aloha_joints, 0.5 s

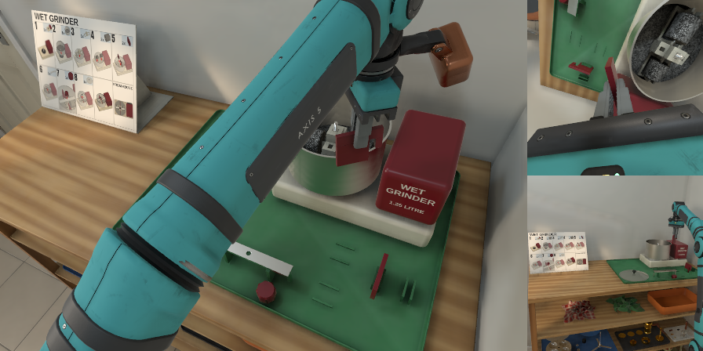R joints -3 14 63 -1 105 42, 767 33 271, -3 -1 -100, 64 77 -3, 7. Base. Camera 383 -163 667, 43 50 -75, 67 -74 -10
[-0.050, 0.243, 1.091, -0.011, 1.832, 0.738, 0.07, 0.000, 0.000, 0.000]

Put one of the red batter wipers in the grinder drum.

[-0.122, 0.308, 1.000, -0.011, 1.890, 0.066, 0.00, 0.000, 0.000, 0.000]
